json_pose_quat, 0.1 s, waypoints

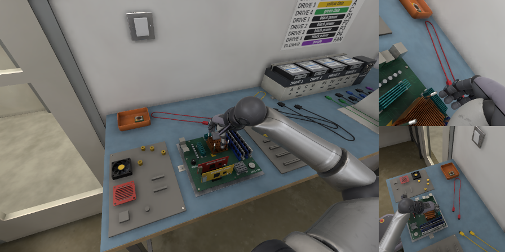R 425 -326 62, 1 1 -100, 99 -15 0, 68, tips 13 -1 104, 17 79 105, 4 79 105, -11 80 102. Base. Head -30 42. Camera 122 -44 477, 64 -37 -67, -50 -87 0
{"arm": {"position": [0.425, -0.326, 0.062], "rotation": [0.000, -0.758, -0.652, -0.004], "gripper": 0.068, "thumb": [0.013, -0.001, 0.104], "index": [0.017, 0.079, 0.105], "middle": [0.004, 0.079, 0.105], "ring": [-0.011, 0.080, 0.102]}, "base": [0.000, 0.000, 0.000], "head": [-0.525, 0.732]}

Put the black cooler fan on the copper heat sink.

{"arm": {"position": [0.425, -0.324, 0.088], "rotation": [0.002, -0.759, -0.652, 0.000], "thumb": [0.012, -0.001, 0.104], "middle": [0.004, 0.080, 0.105], "ring": [-0.011, 0.081, 0.102]}, "base": [0.001, 0.001, -0.001], "head": [-0.527, 0.732]}
